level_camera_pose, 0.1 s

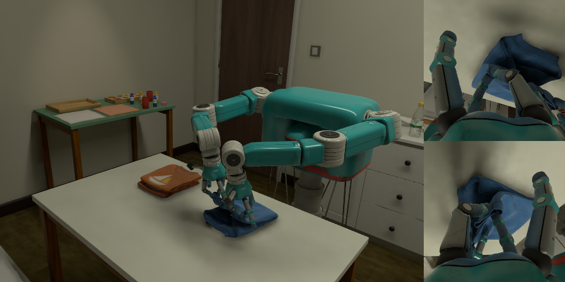R 37 570 1063, 17 98 7, 91 -18 37, 0, tips 0 -15 122, 76 0 122, 0 -1 124, -76 0 122. L 116 576 951, 19 98 8, -90 21 -38, 0, tips 0 1 122, 76 0 122, 0 -13 122, -75 0 122. Base. Camera 655, 1 33 94, 100 -3 0
R509643516517598507591482537000t500500500i500500500m500500500r500500500 L529644488519598508410521462000t500500500i500500500m500500500r500500500 B500500500

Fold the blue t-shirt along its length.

R509644515517598507591482537000t500516491m500473479 L528645487519598508410520462000t500483488m500524484
